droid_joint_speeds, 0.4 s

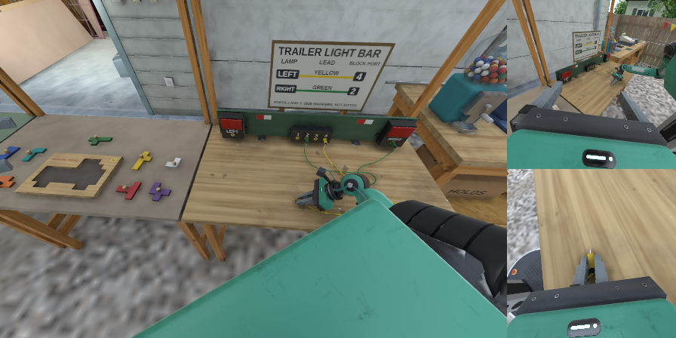R joints -34 34 23 121 -105 66 -54, 371 -378 16, 45 52 -72, 75 -66 -1, 13. L joints 40 44 -7 105 -61 81 -45, 554 240 432, 9 -97 -23, -99 -8 -9, 110. Torso joints 637. Base. Camera 121 -36 663, 56 -30 -77, -47 -88 0

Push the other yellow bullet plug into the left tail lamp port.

[0.18, 0.02, 0.03, 0.31, -0.35, 0.07, 0.81, 1.00, 0.00, 0.00, 0.00, 0.00, 0.00, 0.00, 0.00, 0.00, 0.000, 0.000, 0.000, 0.000]
